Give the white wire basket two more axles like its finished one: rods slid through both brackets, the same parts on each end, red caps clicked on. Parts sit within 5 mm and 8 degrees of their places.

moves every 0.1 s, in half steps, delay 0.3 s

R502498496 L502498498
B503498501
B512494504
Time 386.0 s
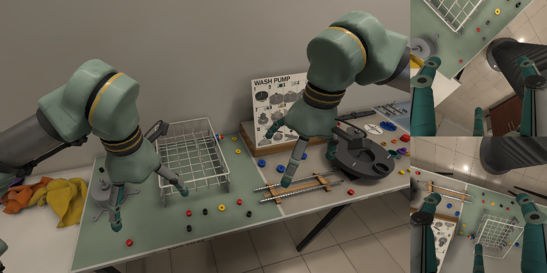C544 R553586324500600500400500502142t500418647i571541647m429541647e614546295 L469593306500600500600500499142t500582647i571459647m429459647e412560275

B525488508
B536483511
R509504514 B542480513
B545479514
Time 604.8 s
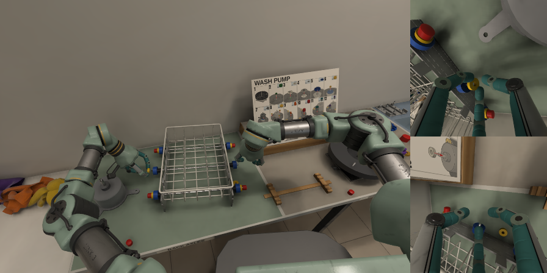C544 R545654380505591541486541410040t500472647i524514647m476514647e610589346 L436666374544590502410544494019t500515645i518492646m484493645e419615302

R504524476527368509500
R502524476525372513500e615544455
R500522480521388516500e590530461
R500518482514408518500
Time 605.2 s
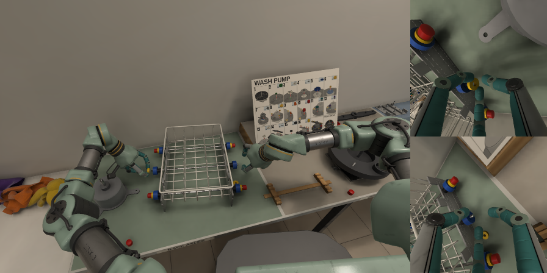C544 R544657377474584547546554429040t500472647i524514647m476514647e626593343 L436666374544590503410544494019t500515645i518492646m484493645e419615302

R497514486510422519500
R497512486508432521500
R495514485506438523500
R496516483502444524500
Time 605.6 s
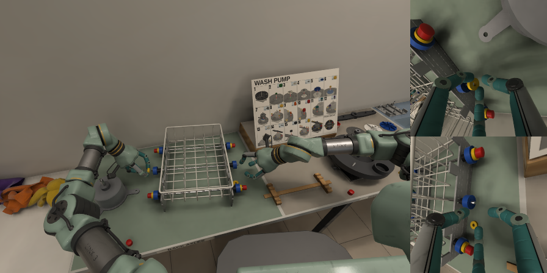C544 R543661373444577530572563472040t500472647i524514647m476514647e642598337 L436666374544590503410544493019t500515645i518492646m484493645e419616302

R492518481499446526500e503588486
R488520477495448530500e493608485
R483526470491448531500e479616486
R475528465489454533500e465604492
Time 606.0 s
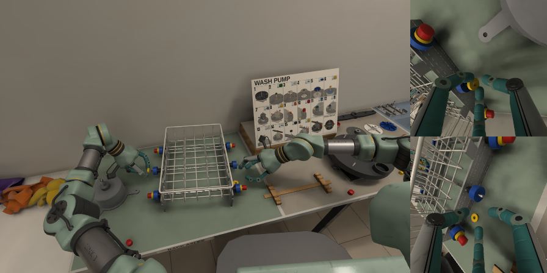C544 R542663370429570510570572497040t500472647i524514647m476514647e645601335 L436665374544590503410544494019t500515645i518492646m484493645e419616302

R467526469489466525500
R464520476494480518500
R473512485
hold
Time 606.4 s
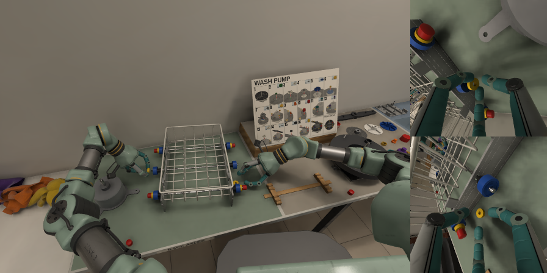C544 R539667366419558487557582510040t500472647i524514647m476514647e644617333 L436665374544590503410544494019t500515645i518492646m484493645e419615302

hold
hold
hold
R496504496
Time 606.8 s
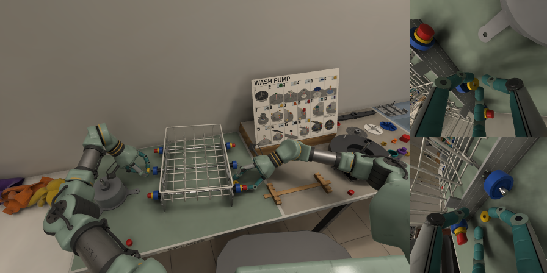C544 R535670364417553481552585511040t500472647i524514647m476514647e639624333 L436666374544590503410544494019t500515645i518492646m484493645e419616302

R488508495
R484512494
R484510494
R488506495
hold
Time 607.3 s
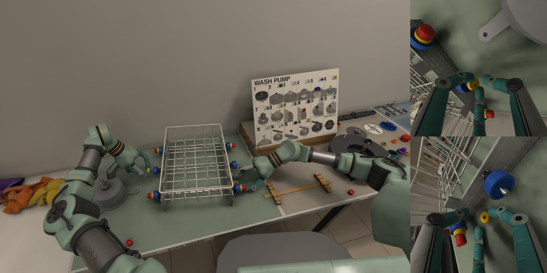C544 R534671363417553481552585511040t500472647i524514647m476514647e639624333 L436666374544590503410544494019t500515645i518492646m484493645e419616302

hold
hold
R502502498t500505500i496498500m504498500
R502504498t500506500i495498500m505498500
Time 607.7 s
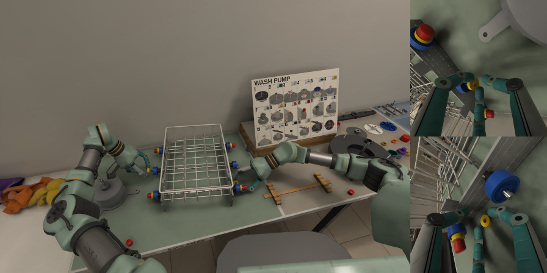C544 R532672363417553481552585511040t500472647i524513647m476513647e637625334 L436665374544590503410544494019t500515645i518492646m484493645e419615302

R502504498t500506500i495498500m505498500
Rt500506500i495498500m505498500
Rt500503499i497499499m503499499
Rt500506498i493497497m507497497
Ri493497497m507497497
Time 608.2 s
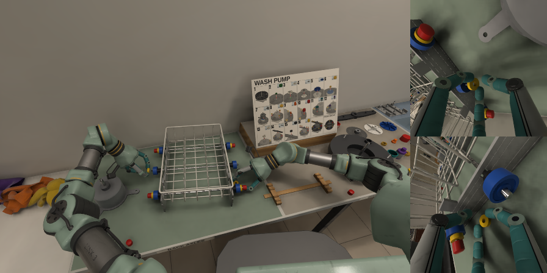C544 R532672363417553481552585511028t500478647i520510647m481510647e637625334 L436666374544590503410544494019t500515645i518492646m484493645e419616302

Ri493497497m507497497
Rt500502499
Ri493499498
Rm506499498
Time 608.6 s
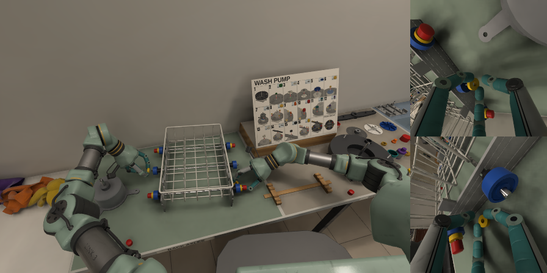C544 R532673363417553481552585511020t500484645i518508646m483508646e637626334 L436666374544590503410544494019t500515645i518492646m484493645e419616302

hold
hold
R518484500
R536472504502504498500
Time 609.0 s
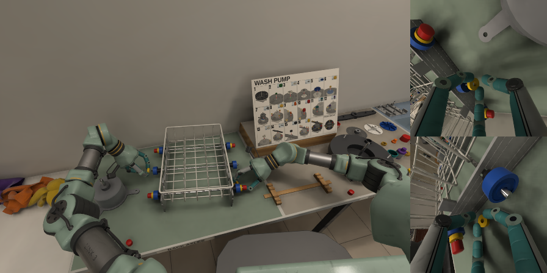C544 R532673363417553481552585511018t500486644i517507646m483507645e637626334 L436665374544590503410544494019t500515645i518492646m484493645e419616302

R549460513503514492500
R553460517506528482500
R540468518504538478500e540420502
R527476513502546476500
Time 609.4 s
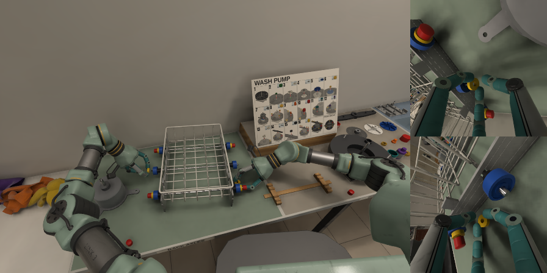C544 R534671364417553482552585511018t500486644i517507646m483507645e638625333 L436666374544590503410544494019t500515645i518492646m484493645e419616302

R515482508498548476500
R512484505496550478500e501418514
R508486503494552479500e493436513
R506486503492554479500e487456513
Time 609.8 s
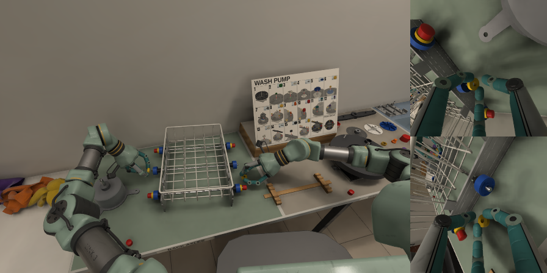C544 R541667367422563499563578502018t500486644i517507646m483507645e645614333 L436665374544590503410544494019t500515645i518492646m484493645e419616302

R506486505490556479500
R505486507490558479500
R505486509484570474500
R503484510477592472500
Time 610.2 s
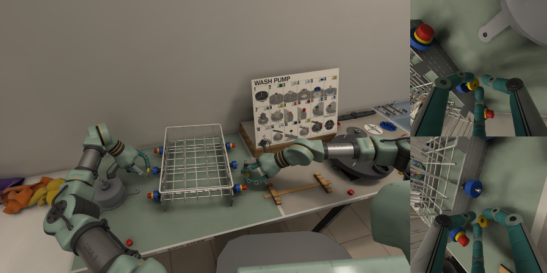C544 R542665368433572517570569481018t500486644i517507646m483507645e645602335 L436666374544590503410544494019t500515645i518492646m484493645e419616302

R505482515467610469500
R505482515459622472500e383454545 Le505500507
R506480519454626477500
R506482517449628483500
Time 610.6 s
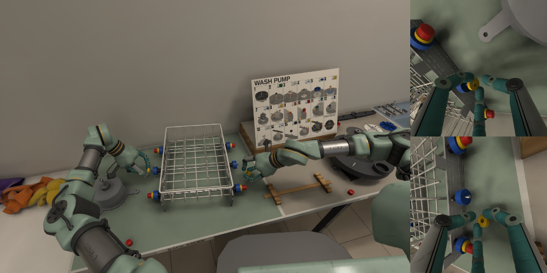C544 R543664370454583531565556448018t500486644i517507646m483507645e639599338 L436665374544590503410544494019t500515645i518492646m484493645e419616302

R508484517446626493500
R509486515446626501500
R508488517447626511500
R508490517450624517500
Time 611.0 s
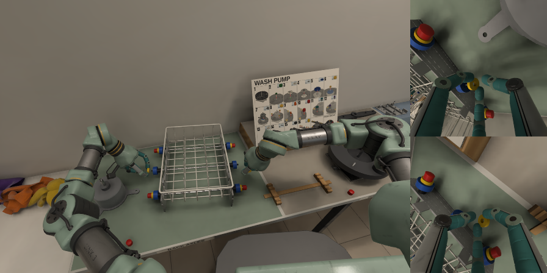C544 R544662373483594531528535410018t500486644i517507646m483507645e623592344 L436666374544590503410544494019t500515645i518492646m484493645e419616302

R506492519453624526500
R504494520457624530500
R502498520461620532500
R498502520465614533500
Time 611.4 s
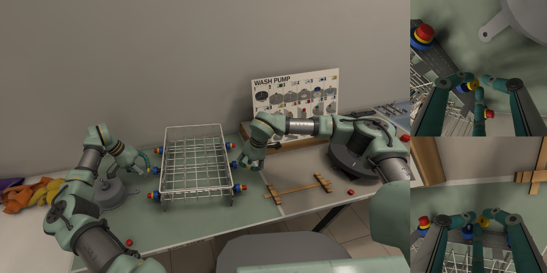C544 R546661376493600507455503411018t500486644i517507646m483507645e615594346 L436666374544590503410544494019t500515645i518492646m484493645e419616302

R496506520471600531500
R494510516477584530500
R495518512486562523500
R495524506492542515500
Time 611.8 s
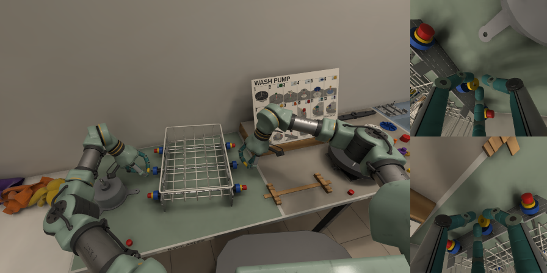C544 R545661379477597495413477457018t500486644i517507646m483507645e618603345 L436665374544590503410544494019t500515645i518492646m484493645e419616302

R496524502
R498516500498510504500
hold
R500500498
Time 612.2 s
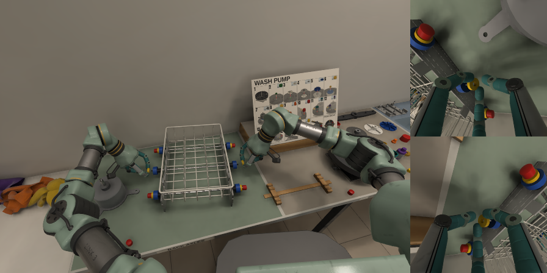C544 R544663381465593496407464489018t500486644i517507646m483507645e623612343 L436665374544590503410544494019t500515645i518492646m484493645e419616302

hold
hold
R492496497502500504500 L510496499500506496500
R484496496501500508500 L514496499501510494500
R480498496 L518496500
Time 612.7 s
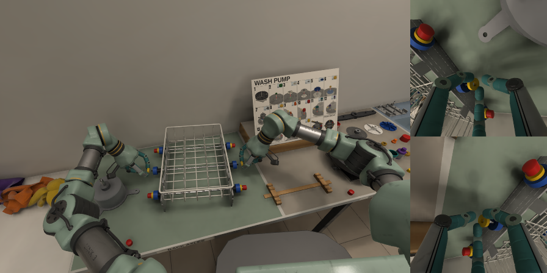C544 R543666381463593497407463494018t500486644i517507646m483507645e623614342 L436666374544590503410544493019t500515645i518492646m484493645e419616302

R484498496 L516496500
R490500495 L512498497
L508498497
R498500496 L506500497
